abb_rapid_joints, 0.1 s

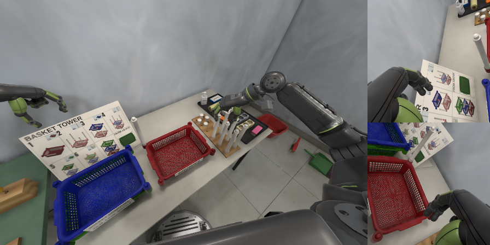R joints 50 63 -37 107 95 -77 -27, 448 -259 302, 1 1 -100, 47 88 1, 51, tips 15 14 125, 24 79 125, 7 79 125, -10 40 66, -22 39 59. L joints 80 75 -56 96 97 -78 -11, 477 382 403, -1 0 -100, -85 52 0, 65, tips 15 -7 124, 24 -86 125, 6 -87 125, -10 -40 66, -21 -39 60. Torso joints 465. Base. Head -10 47. Camera 101 -13 694, 67 -12 -73, -17 -98 0
T_ROB_R: MoveAbsJ [50.2,63.5,-36.6,107.4,95.2,-76.5,-27.4], vmax, fine, tool0;
T_ROB_R: g_MoveTo 50.7;
T_ROB_R: Set_thumb [14.6,13.7,124.6];
T_ROB_R: Set_index [23.7,79.4,125.3];
T_ROB_R: Set_middle [6.6,79.4,124.9];
T_ROB_R: Set_ring [-10.1,40.1,66.0];
T_ROB_R: Set_little [-21.7,38.8,59.5];
T_ROB_L: MoveAbsJ [80.2,75.4,-56.1,96.1,97.3,-78.2,-10.6], vmax, fine, tool0;
T_ROB_L: g_MoveTo 65.2;
T_ROB_L: Set_thumb [15.2,-6.7,124.3];
T_ROB_L: Set_index [23.8,-86.5,125.3];
T_ROB_L: Set_middle [5.8,-87.2,125.4];
T_ROB_L: Set_ring [-9.8,-39.8,65.8];
T_ROB_L: Set_little [-21.0,-38.8,59.7];
Set_torso [465.5];
Set_base [0.0,0.0,0.0];
Set_head [-10.0,47.0];

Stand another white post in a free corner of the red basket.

T_ROB_R: MoveAbsJ [45.1,70.2,-33.5,102.6,102.4,-76.9,-39.8], vmax, fine, tool0;
T_ROB_R: g_MoveTo 51.0;
T_ROB_R: Set_thumb [14.7,13.4,124.5];
T_ROB_R: Set_index [24.5,79.1,125.4];
T_ROB_R: Set_middle [6.7,79.4,124.9];
T_ROB_R: Set_ring [-10.1,40.0,65.9];
T_ROB_R: Set_little [-21.5,38.9,59.5];
T_ROB_L: MoveAbsJ [80.2,75.3,-56.1,96.0,97.2,-78.3,-10.6], vmax, fine, tool0;
T_ROB_L: g_MoveTo 65.4;
T_ROB_L: Set_thumb [15.2,-6.4,124.3];
T_ROB_L: Set_index [23.9,-86.2,125.3];
T_ROB_L: Set_ring [-9.8,-40.0,66.0];
T_ROB_L: Set_little [-21.2,-39.1,59.8];
Set_base [0.0,-0.1,0.0];
